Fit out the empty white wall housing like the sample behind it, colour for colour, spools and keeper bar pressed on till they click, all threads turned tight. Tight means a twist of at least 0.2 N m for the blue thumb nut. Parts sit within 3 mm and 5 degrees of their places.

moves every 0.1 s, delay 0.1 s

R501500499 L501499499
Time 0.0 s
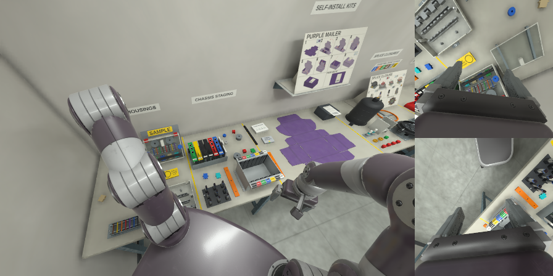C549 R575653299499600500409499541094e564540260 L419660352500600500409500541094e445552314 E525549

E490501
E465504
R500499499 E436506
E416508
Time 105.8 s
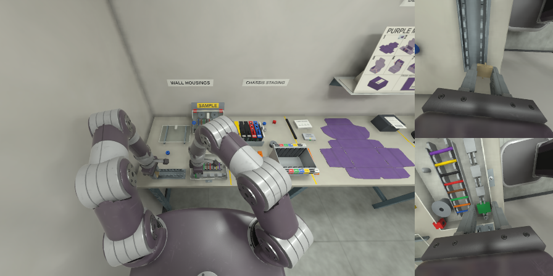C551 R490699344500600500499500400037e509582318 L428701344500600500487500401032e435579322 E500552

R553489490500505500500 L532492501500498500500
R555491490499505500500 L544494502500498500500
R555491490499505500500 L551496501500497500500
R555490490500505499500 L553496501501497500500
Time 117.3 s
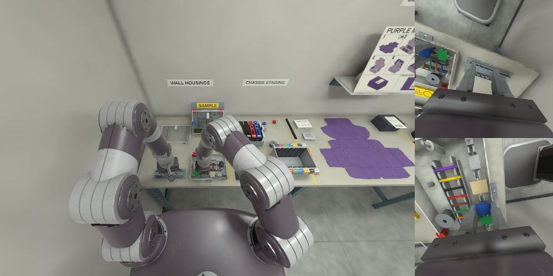C551 R496704345500600500501500400032e512584320 L456686336500600500402500479037e455563313 E500552

R501509499500500500500
R501505499
hold
hold
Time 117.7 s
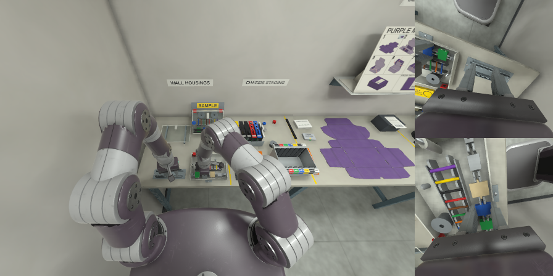C551 R496707345500600500501500400032e512587322 L456686336500600500402500479037e455563313 E500552

hold
R501501499500500500510
R501501499500500500505
R501500501
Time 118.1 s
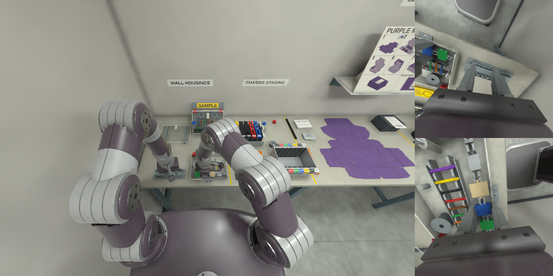C551 R496707345500600500501500400041e512587322 L456686336500600500402500479037e455563313 E500552

R501494501
R502485500
R510476504
R521472508500501500500
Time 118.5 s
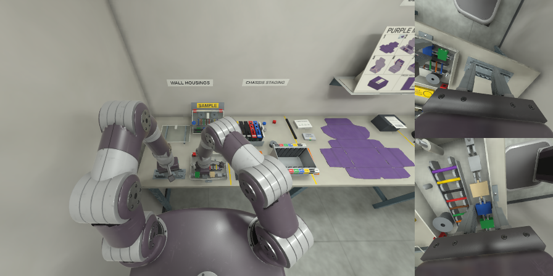C551 R496705345500600500501500400037e513585320 L456686336500600500402500479037e455563313 E500552

R534479513500502500500
R544488517500502500511
R547491519500503499500
R547491519500503499500
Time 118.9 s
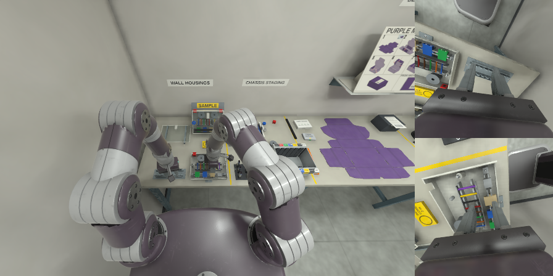C551 R509696351499600500499500400042e523577323 L456686336501600500402500479037e455563313 E500552

R547492519500502499500
R548492519500502499500
R548493519500503499500
R547494519500503500500
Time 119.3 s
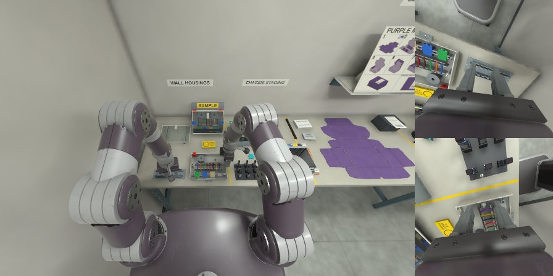C551 R529693360500600499496499400048e537576326 L456686336500600500402500479037e454563313 E500552

R547496519500502499500
R548498519501502499500
R547500519501503499500
R546504519500503499500
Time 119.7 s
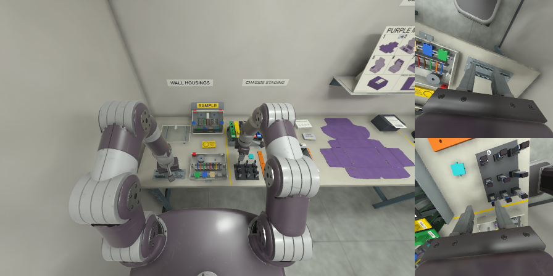C551 R550691369499600500492500400048e550577329 L455686336500600500402500479037e454563313 E500552

R541517516500502499500
R534528513501502499500
R523529509
R513523505
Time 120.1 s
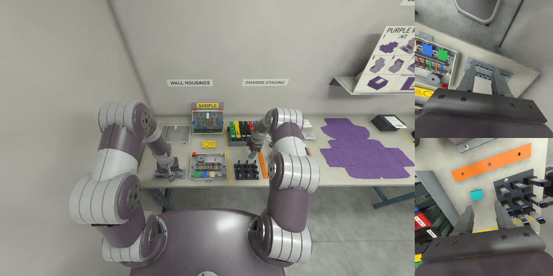C551 R567698377500600499488499401048e561587333 L455686336500600500402500479037e454563313 E500552

R506513502
R501504500
R499500499500500500500
hold
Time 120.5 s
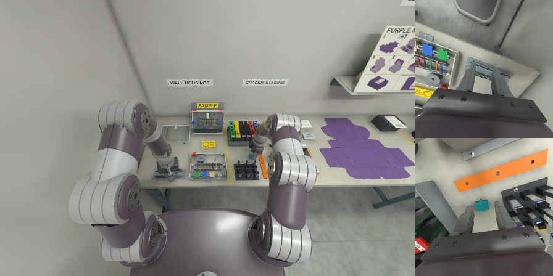C551 R571705379500600500488500401048e563594335 L455686336500600500402500479037e454563313 E500552

hold
R497508502
R495516505501500500500
R496518503
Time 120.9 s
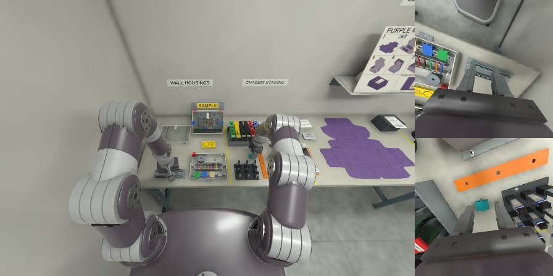C551 R570706380500600500488500401048e563596336 L455686336500600500402500479037e454563313 E500552

R498514501
R500507499
R500501499
hold
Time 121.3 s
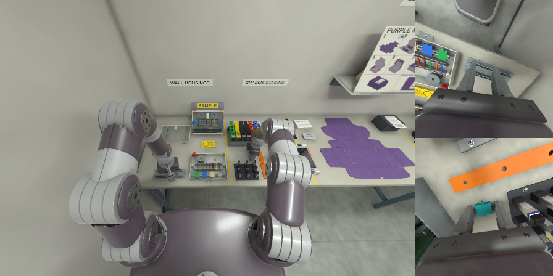C551 R569712380500600500488500401048e562601337 L455686336500600500402500479037e454563313 E500552

R499499499500500500472
hold
hold
R500499499
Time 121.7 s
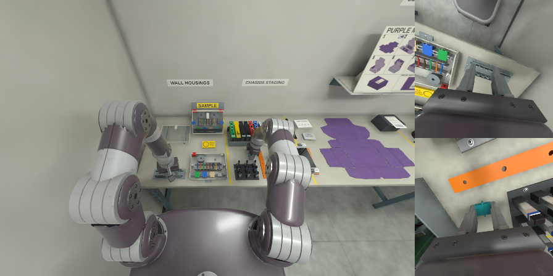C551 R569712381500600500488500401032e562601337 L455686336500600500402500479037e454563313 E500552

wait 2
R500493499
R499485499
R495472496
R488461492500499500500
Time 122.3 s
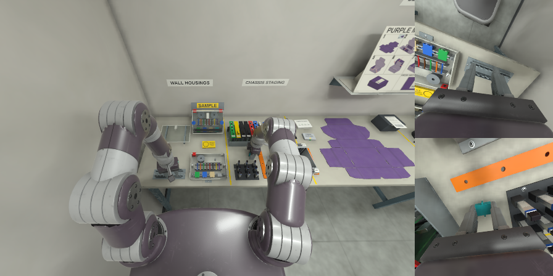C551 R569710380500600500488500401032e562599336 L455686336500600500402500479037e454563313 E500552

R477459484500498500500
R466465477499498500500
R459476473499497500500
R456486471499497501500
